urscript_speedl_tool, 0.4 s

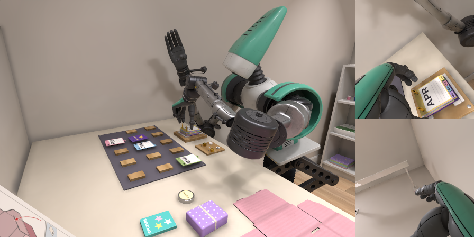R 1 -31 942, -15 -39 -91, -26 -87 42, 96, tips 15 -12 123, 21 106 124, 4 106 125, -13 107 122, -28 104 102. L 36 298 862, 3 100 4, 47 2 -88, 71, tips 15 -4 124, 23 -90 125, 6 -90 125, -10 -41 65, -22 -39 59. Base. Camera 362, 0 31 95, 100 1 0

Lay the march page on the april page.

speedl(in_tool([0.000, 0.000, 0.000, 0.00, 0.00, 0.00]), a=5) # right
rq_move(0) # right
set_thumb([0.000, 0.000, 0.000]) # right
set_index([0.000, 0.000, 0.000]) # right
set_middle([0.000, 0.000, 0.000]) # right
set_ring([0.000, 0.000, 0.000]) # right
set_little([0.000, 0.000, 0.000]) # right
speedl(in_tool([-0.095, 0.153, -0.021, -0.01, -0.05, 0.02]), a=5) # left
rq_move(67) # left
set_thumb([0.000, 0.000, 0.000]) # left
set_index([0.000, 0.000, 0.000]) # left
set_middle([0.000, 0.000, 0.000]) # left
set_ring([0.001, 0.003, 0.001]) # left
set_little([0.000, 0.000, 0.000]) # left
set_base([0.000, 0.000, 0.000])
